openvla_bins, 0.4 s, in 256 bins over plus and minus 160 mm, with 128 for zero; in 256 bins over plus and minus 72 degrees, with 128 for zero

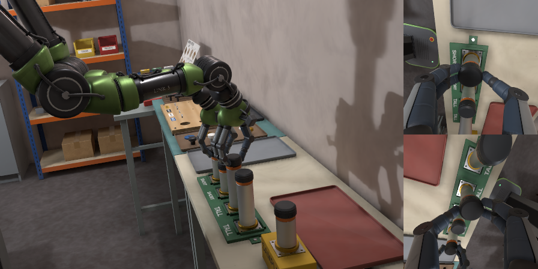R 82 59 1147, 0 96 27, -81 15 -56, 36, tips 0 -27 145, 12 27 146, -12 25 146. L 48 48 1347, 7 94 33, 98 -13 15, 35, tips 0 27 145, 12 -25 146, -12 -26 146. Base. Camera 1439, -10 -94 -33

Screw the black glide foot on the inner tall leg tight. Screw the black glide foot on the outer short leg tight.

128 128 128 128 128 128 43 128 125 130 128 131 129 128 131 129 127 128 128 128 128 128 41 128 128 128 128 128 128 128 128 128 128 128 128
